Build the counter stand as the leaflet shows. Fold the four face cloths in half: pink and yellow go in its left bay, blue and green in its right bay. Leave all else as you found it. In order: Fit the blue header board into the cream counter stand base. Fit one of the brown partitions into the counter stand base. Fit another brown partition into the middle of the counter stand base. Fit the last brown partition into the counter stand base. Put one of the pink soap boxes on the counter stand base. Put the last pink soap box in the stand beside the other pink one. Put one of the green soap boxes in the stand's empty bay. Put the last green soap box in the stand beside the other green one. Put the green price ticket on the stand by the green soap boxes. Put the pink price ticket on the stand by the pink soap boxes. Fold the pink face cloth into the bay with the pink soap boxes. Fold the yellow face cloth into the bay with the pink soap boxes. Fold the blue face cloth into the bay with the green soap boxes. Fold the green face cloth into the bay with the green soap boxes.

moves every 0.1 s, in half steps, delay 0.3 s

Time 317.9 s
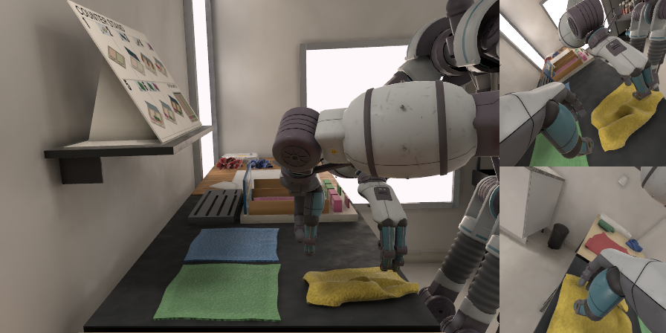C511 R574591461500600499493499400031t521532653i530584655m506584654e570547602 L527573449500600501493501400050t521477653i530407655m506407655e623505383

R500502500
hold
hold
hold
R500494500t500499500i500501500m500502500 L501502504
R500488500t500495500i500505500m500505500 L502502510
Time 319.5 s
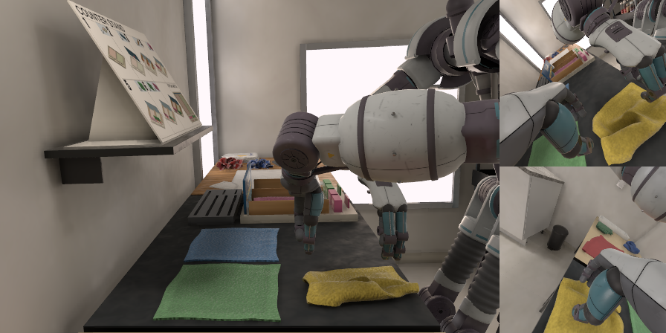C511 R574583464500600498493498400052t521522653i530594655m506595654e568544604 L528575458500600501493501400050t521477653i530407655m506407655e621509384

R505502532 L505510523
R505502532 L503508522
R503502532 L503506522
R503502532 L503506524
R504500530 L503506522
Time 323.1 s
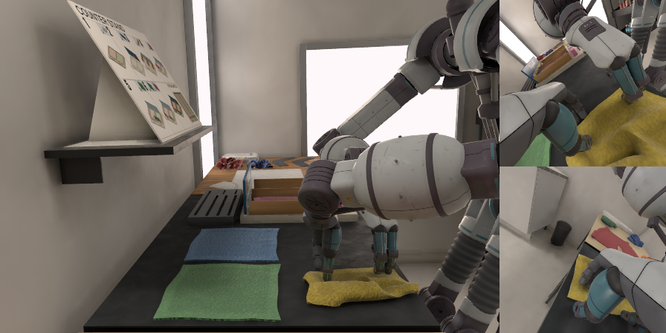C511 R576600478500600498493499400039t521528653i530587655m506588654e575551619 L540600472500600501493501400038t521471653i530413654m506412655e624518387

hold
L500502500
hold
Li500499500
hold
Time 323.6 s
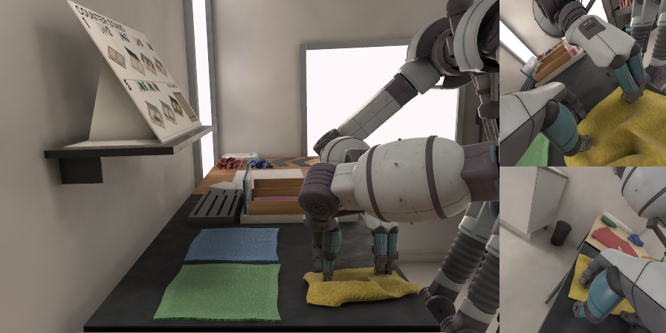C511 R576601478500600498493498400039t521528653i530588655m506588654e576551619 L540601472500600501493501400038t521471653i530413654m506412655e624518387

Lt500500501
Rt500503500i500497500m500497500 Lt500497500i500503500m500504500
Rt500504500i500495500m500495500 Lt500495500i500504500m500505500
Rt500504500 Lt500494500i500504500m500505500
Rt500504500i500495500m500495500 Li500505500m500505500
Rt500503500i500494500m500495500 Lt500494500i500505500m500505500
Rt500503500i500494500m500495500 Lt500498499i500505500m500505500
Rt500503500i500493499m500494499 Li500505500m500505500
Rt500503500i500493499m500494499 Li500505500m500505500
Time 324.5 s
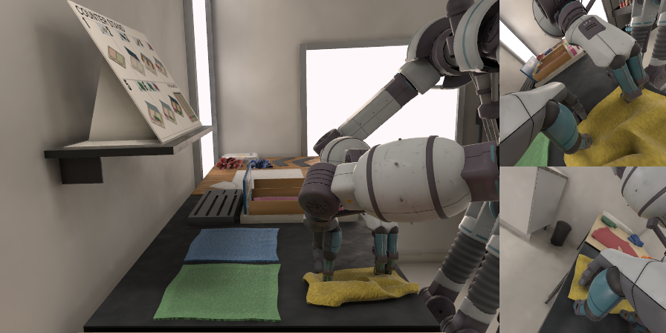C511 R576601478500600498493498400029t522534653i530583655m506583655e576551619 L540601472500600501493501400030t521469654i530418655m506419655e624518387

Rt500503500i500493499m500494499 Li500506500m500505500
Rt500504500i500495500m500495500 Li500506500m500506500
R498502502i500495500m500495500 Li500507499m500506499
Rt500504500i500494500m500495500 Li500507499m500506499
Rt500504500i500493499m500494499 Li500507499m500505500
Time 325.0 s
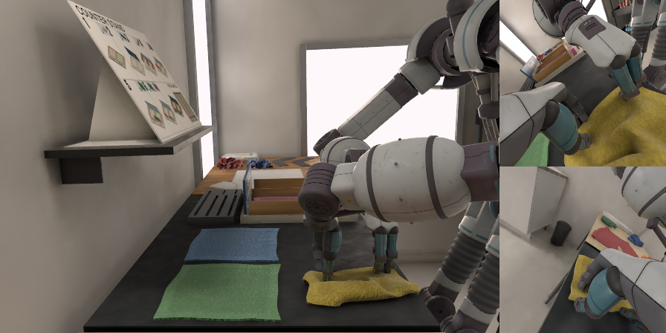C511 R576601478500600498493498400017t522538653i530575655m506576654e576551619 L540601472500600501493501400022t521468653i530424655m506427655e624518387

Rt500504500i500493499m500494499 Li500505500m500504500
Rt500504500i500493499m500494499 Li500505500m500505500
Rt500504500i500494500m500495500 Li500506500m500505500
Rt500505500i500493499m500495500 Li500507499m500503500
Rt500506500i500498499m500494500 Lt501493499i500505498m500501499
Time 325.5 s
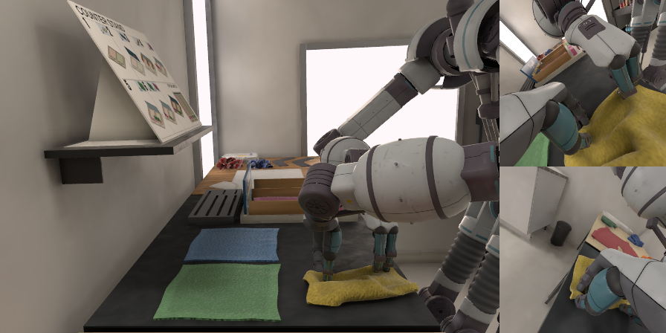C511 R576601478500600498493498400005t522544653i530569655m506570654e576551619 L540601472500600501493501400013t521468653i530432655m506436654e624518387

Rt500507500m500494500 Lt501485497i499508496m500503498
Rt500506498i500493498m501497498 Lt502480496i499510496m501505498
Rt501513496i499487497m501494497 Lt502481496i499508497m501506498
Rt502520493i499483495m501491496 Li500509496
Rt502522492i499483493m500491496 Lt502481495
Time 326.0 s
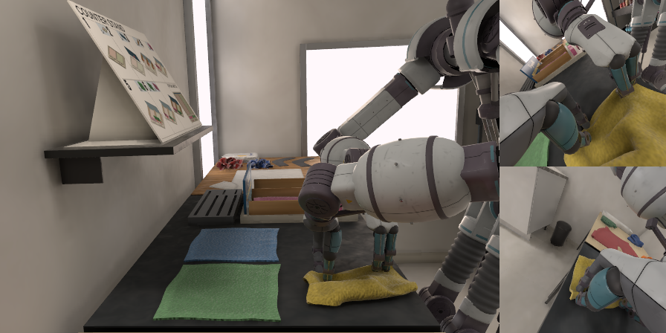C511 R576601478500600498493498400000t521546655i530567655m505566656e576551619 L540601472500600501493501400002t521464653i529442653m505440654e624518387

Li499512495
Ri498485494 Lt501482495i498512495
hold
hold
hold
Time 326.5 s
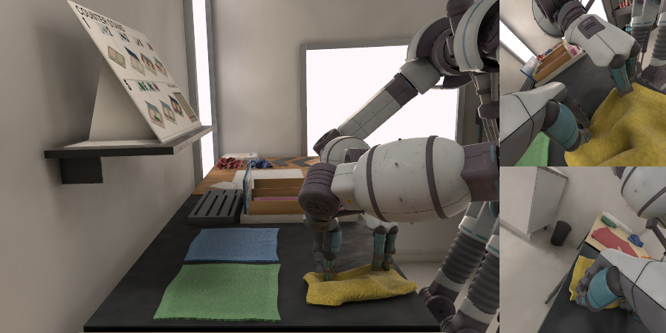C511 R576601478500600498493498400000t521546654i530564655m505564655e576551619 L541601472500600501493501400001t521461653i529439654m506440655e624518387

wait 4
R499506504 L497500505
R498506509 L498498511
R499504515 L497496517e492500502
R498504521 L499494523
R499506525 L497490525
R497504525 L499490525
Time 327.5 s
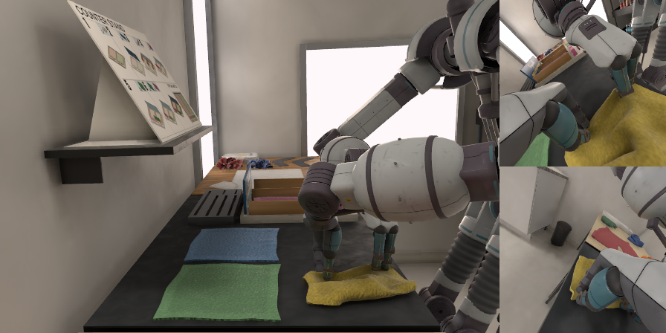C511 R576601479500600498493498400000t520547654i529564655m505564655e576551620 L540600474500600501493501400001t521461653i529439654m506440655e624519387

R499504525 L499492525
R499504525 L500494527
R500506527 L500496531
R500504529 L500498531
R500504531 L501500533
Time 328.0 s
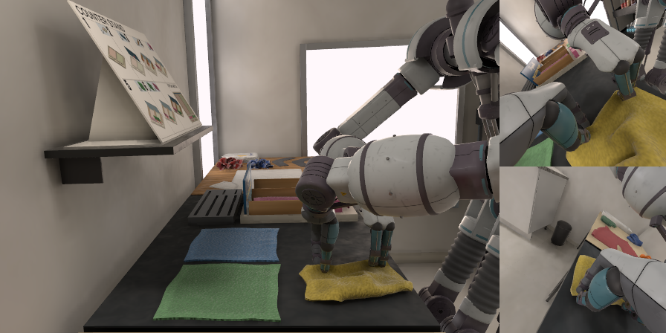C511 R576601484500600498493498400000t520547654i529564655m505563655e577551625 L540598480500600501493501400001t521461653i529439654m506440655e621521389

R501504533 L499500533
R500504531 L499500533
R502504530e502490528 L499498533
R500504531 L501500533
R500504531 L501500533
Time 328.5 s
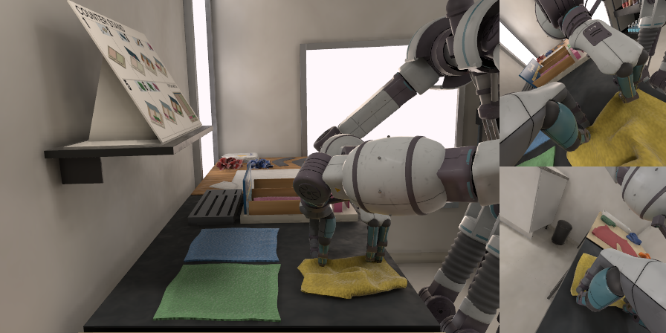C511 R576601491500600498493498400000t520547654i529564655m505563655e578550632 L540598488500600501493501400001t521461653i529439654m506440655e619525392

R500506531 L501500533
R500504531 L499500533
R500504531 L499500533
R500504529 L500500531
R500504527 L500498531
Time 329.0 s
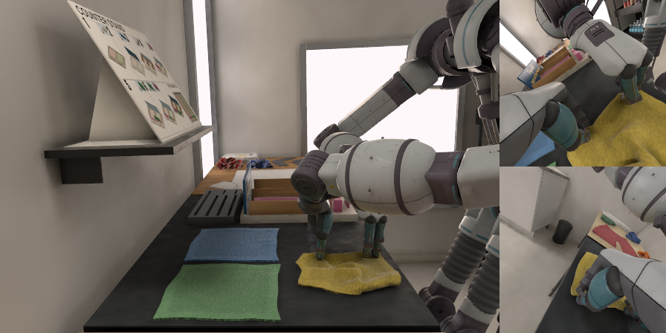C511 R576601498500600498493498400000t520547654i529564655m505563655e579548639 L540598496500600501493501400001t521461653i529439654m506440655e616529395

R501504524 L500498527
R500504518 L498498519
R501504512 L500500510
hold
L500502502
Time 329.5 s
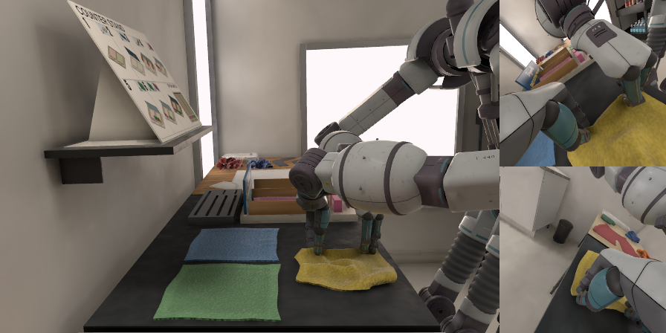C511 R576601503500600498493498400000t520547654i529564655m505563655e581547644 L540597503500600501493501400001t521461653i529439654m506440655e613532398

hold
hold
hold
hold
hold
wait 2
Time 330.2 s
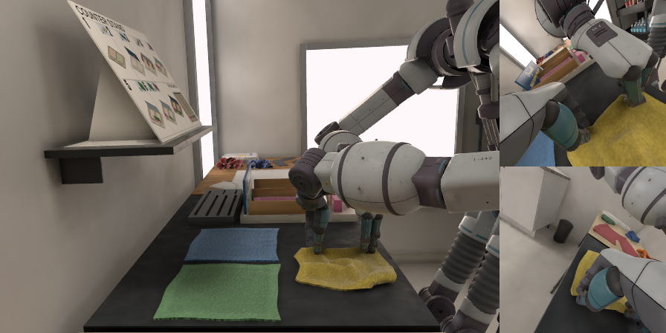C511 R576601504500600498493498400000t520547654i529564655m505563655e581546645 L540597503500600501493501400001t521461653i529439654m506440655e613532399

hold
R500504508 L499500504
R501504514 L500500510
R502504520 L500500518
R501504524 L501500524
R502504526 L502500526
R502504526 L501500524
R502504526 L501500524
R502504526 L501500524
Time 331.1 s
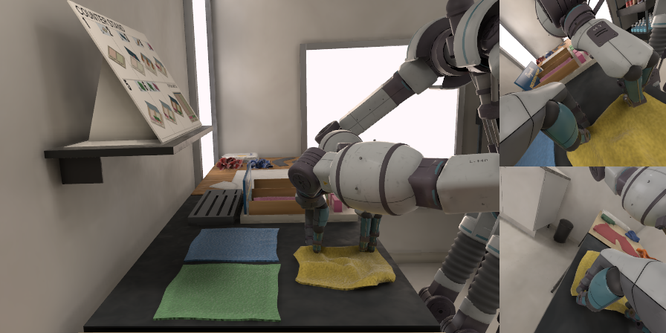C511 R576601507500600498493498400000t520547654i529564655m505563655e583545649 L541597507500600501493501400001t521460653i529439654m506440655e611535401

R502504526 L501500524e488504511
R502504526 L500500527
R502504526 L500498527
R502506526 L502502526
R502504526 L501500522
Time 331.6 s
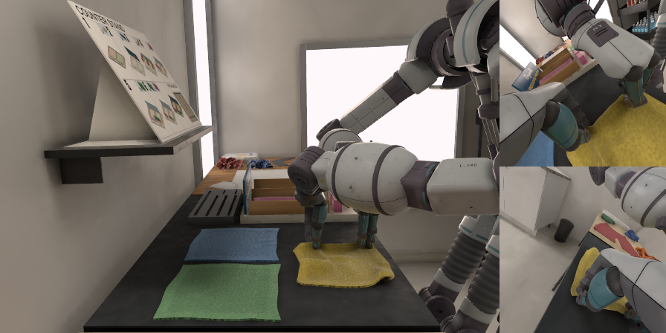C511 R576601513500600498493498400000t520547654i529564655m505563655e585543654 L541597513500600501493501400001t521460653i529439654m506440655e608537404

R502504526 L501500524
R501504524 L501500524
R501504522 L500500520
R502504518 L499500515
R501504512 L500500508
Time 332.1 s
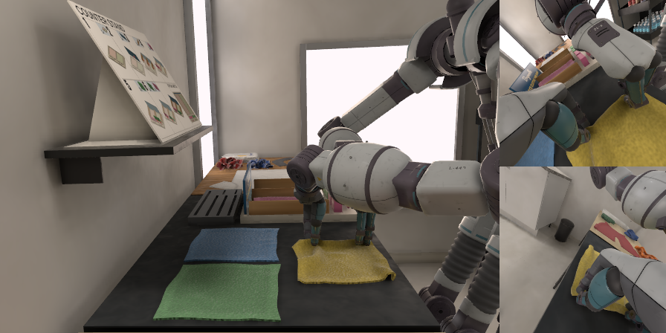C511 R577601519500600498493498400000t520547654i529564655m505563655e587542660 L541597520500600501493501400001t521460653i529439654m506440655e606540408

hold
L500500502
hold
hold
hold
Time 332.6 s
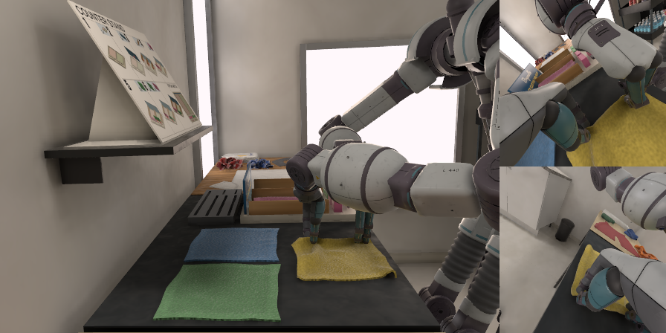C511 R577601521500600498493498400000t520547654i529564655m505563655e588541662 L541597522500600501492501400001t521460653i529439654m506440655e605540409

R500500502t503517494i501488496m501498498
R500494502t502498499i502510502m501513501
R500484502t501477500i501526501m501524501e490488502
R500476502t501470500i499530499m500527500
R500472498t500474500
R500472492t500488499i500513498m500514499
R500474480m500508500
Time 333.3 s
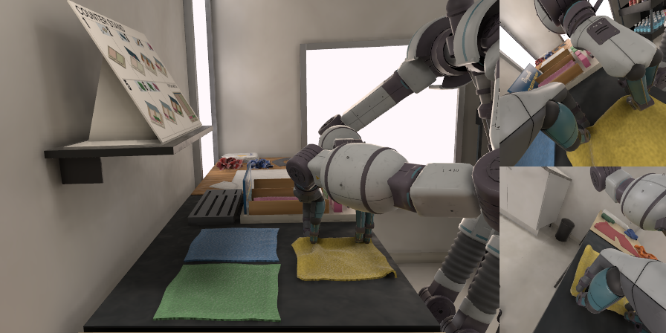C511 R577599522500600498493498400026t522535654i530581657m506581655e587539662 L541597522500600501492501400001t521460653i529439654m506440655e605541409

R500480469t500499500
R498486462
R497488460
R497488456
R497490458
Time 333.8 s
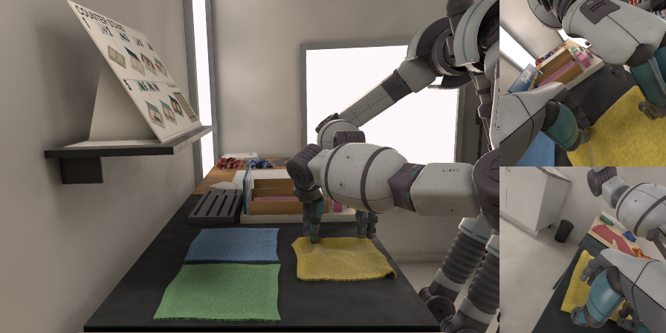C511 R577593517500600499493499400062t521517653i530599654m506599654e583539657 L541597522500600501492501400001t521460653i529439654m506440655e605541409

R497490456
R499490455
R499488455
R497490458
R498490462
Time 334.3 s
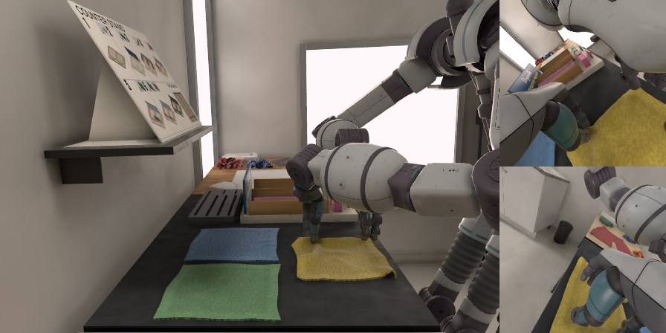C511 R576590506501600499493499400062t521517653i530599654m506599654e578542646 L541597522500600501492501400001t521460653i529439654m506440655e605541409

R497492468e483498469
R499494476
R499498486
R501500494
hold
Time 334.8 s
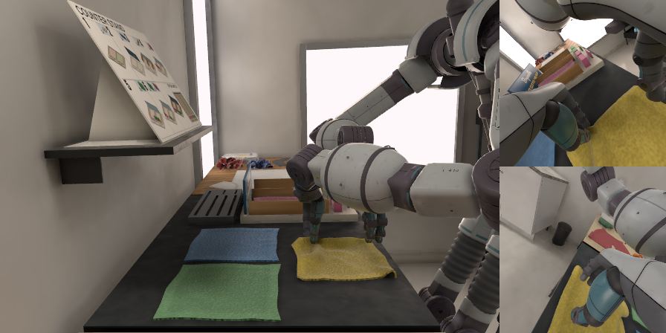C511 R575587497500600499493499400062t521517653i530599654m506599654e574542637 L541597522500600501492501400001t521460653i529439654m506440655e605541409

hold
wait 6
Lt502484495i500510496m500504497
Lt501492498i501498500m500495499
Lt500501500i501485501m500483501
Lt500506500i500481500m500479501
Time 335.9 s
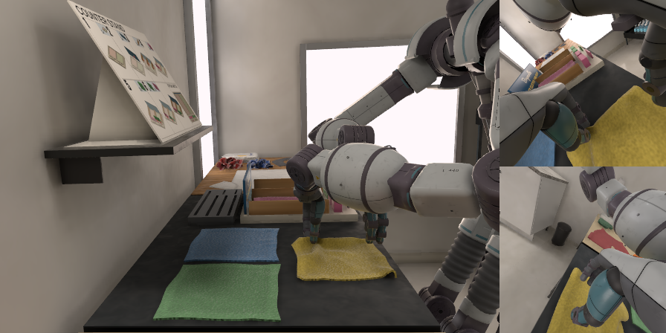C511 R575587496500600499493499400062t521517653i530599654m506599654e574542636 L541597522500600501492501400001t521460653i529439654m506440655e605541409

Lt500508501i500482501m500485500
Lt500505501i500491500
Li500498499
hold
L500500502
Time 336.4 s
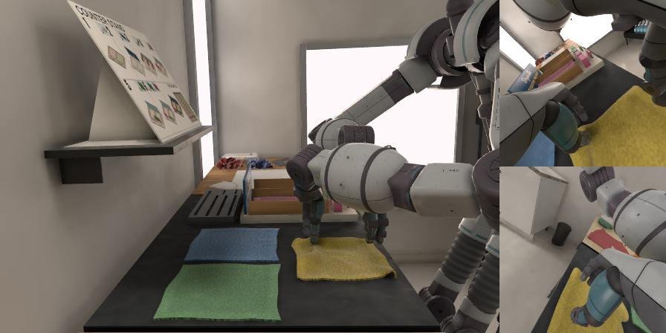C511 R575587496500600499493499400062t521517653i530599654m506599654e574542636 L541597522500600501492501400028t522466653i530418655m506418655e605541409

hold
L501500504
hold
L501500504
hold
hold
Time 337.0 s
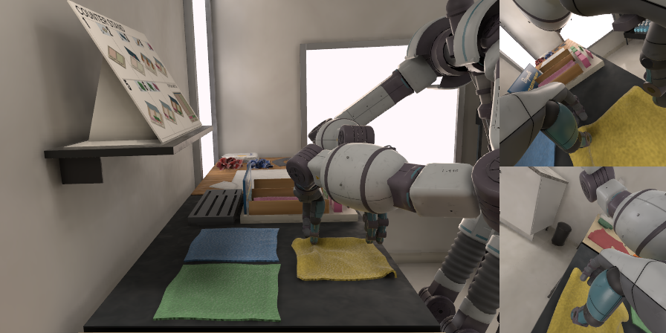C511 R575587496500600499493499400062t521517653i530599654m506599654e574542636 L541597523500600501493501400028t522466654i530418654m506418654e605541409

hold
L500494500t500503500i500497501m500497500
L500488500t500506500i500493501m500494500
L498478500t500509500i500491500m500491500
L500474500t500511500i500490500m500490500
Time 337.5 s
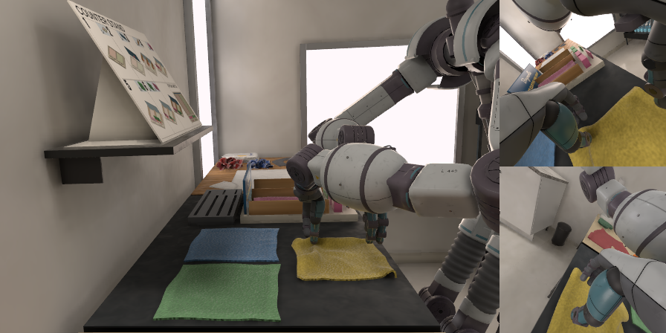C511 R575587496500600499493499400062t521517653i530599654m506599654e574542636 L541597523500600501492501400029t522467654i530417654m506417654e604541409

L498470498t500511500i500489500m500490500
L496470493m500493500
L492470483m500496500
L488474472
L484478463
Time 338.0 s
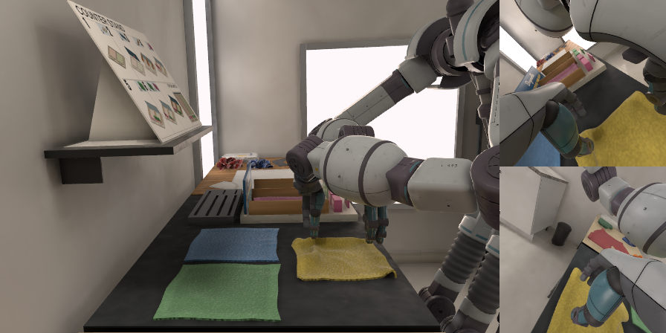C511 R575587496500600498493499400062t521517653i530599654m506599654e574542636 L541590522500600501492501400060t521482654i530401655m506402655e603539408

L483482459
L483484457
L483486457
L483486457
L483486457
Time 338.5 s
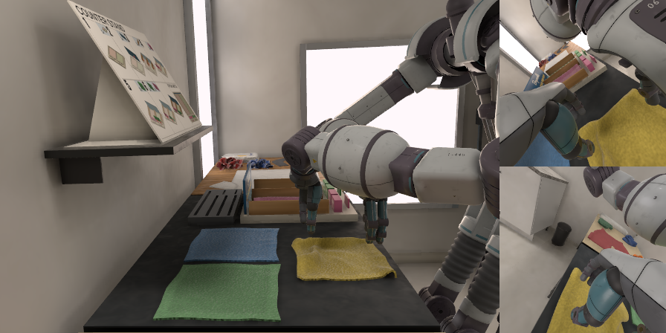C511 R575587496500600498493498400062t521517653i530599654m506599654e574542636 L537585513500600502492502400061t521483654i530401655m506401655e605533404

L480484455
L481484457
L481484457
L483484459
L483486461
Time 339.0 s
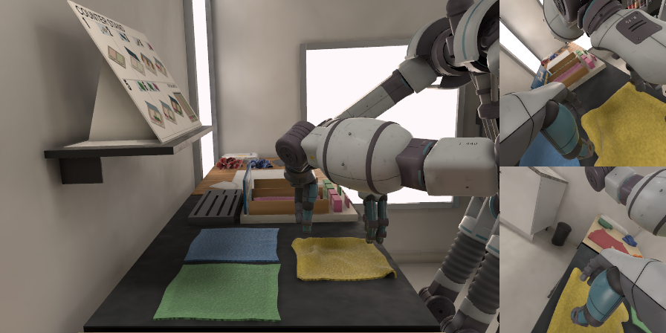C511 R575587496500600498493498400062t521517653i530599654m506599654e574542636 L533581503500600502492502400061t521483654i530401655m506401655e607528399

L487490466
L491492475
L495494487
L497496495
hold
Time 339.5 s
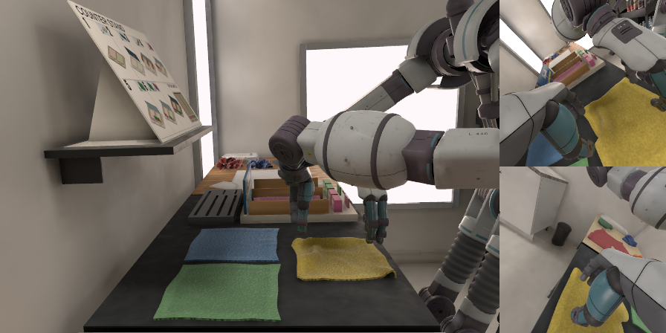C511 R575587495500600498493499400062t521517653i530599654m506599654e574542636 L529578494500600502493502400061t521483654i530401655m506401655e608525396

hold
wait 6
R500506502 L502510502
R498514502 L507518503
R499524506 L513532505
R498528509 L516536507
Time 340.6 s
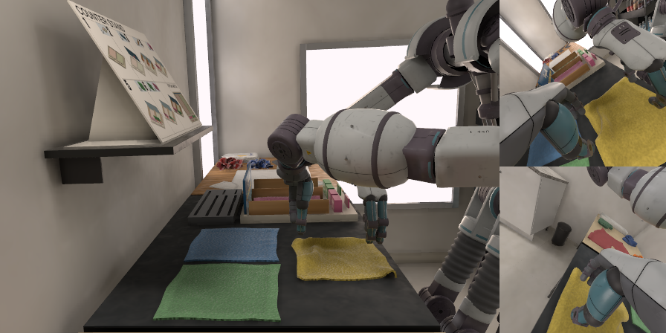C511 R575587496500600498493499400062t521517653i530599654m506599654e574542636 L528578493500600501493501400061t521483654i530401655m506401655e608524396

R498532509 L518542508e510506498
R497532507 L516542509
R499528504 L518544508
R501522504 L518542508
R500516502 L516540507
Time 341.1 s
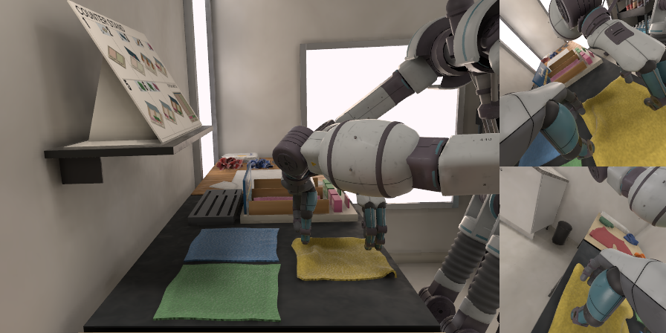C511 R575594497500600498493499400062t521517653i530599654m506599654e576545638 L532586495500600501493501400061t521483654i530401655m506401655e610526396

R500514500 L511536506
R500512500 L507530503
R500510500 L502520500
R498510500 L500516500
R500508500 L500514500
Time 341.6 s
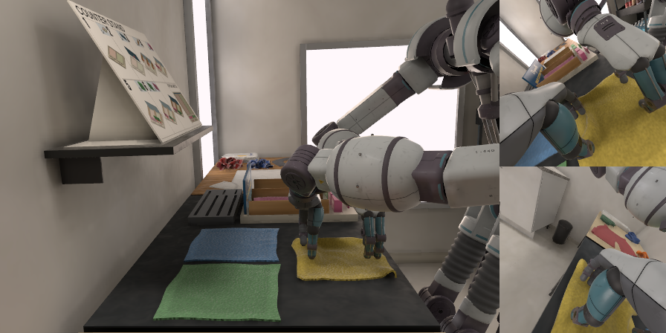C511 R575599498500600498493498400062t521517653i530599654m506599654e578546638 L536596497500600501493501400061t521483654i530401655m506401655e613530397

R500506500 L500512500
R500504500 L500510500
R500504500 L500508500
R500506500 L500506500
hold
